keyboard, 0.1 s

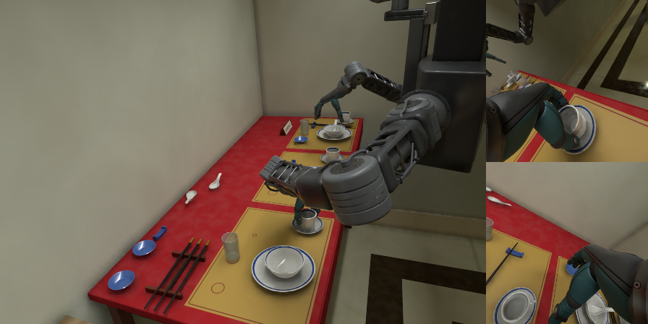R 326 498 1379, 0 100 0, -79 0 61, 96, tips 15 -12 123, 21 106 124, 4 106 125, -13 107 122. L 136 629 859, -1 100 0, -78 -1 -62, 51, tips 15 -12 125, 24 -78 126, 6 -77 126, -10 -43 55. Base. Camera 1435, -5 44 90, 99 11 0

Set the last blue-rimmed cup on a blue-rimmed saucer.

L> r5 z19 thumb 0 3 0 index 0 -4 0 middle 0 -4 0 ring 0 1 3
